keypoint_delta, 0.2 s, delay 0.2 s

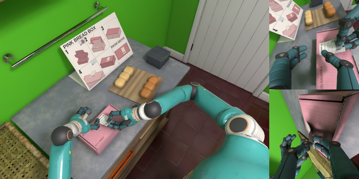R -111 811 428, -80 60 7, 52 74 -42, 0, tips 0 -8 145, 12 4 147, -12 7 146. L -195 788 446, 25 65 72, 75 34 -57, 39, tips 0 29 145, 12 -28 146, -12 -28 147. Base. Camera 916, 0 79 61, 100 0 0

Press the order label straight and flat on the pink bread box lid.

R501499499500500501500500501t500506497i500494498m500497499 L511529523502502498495499502t500500500i500500500m500500500 B500500500
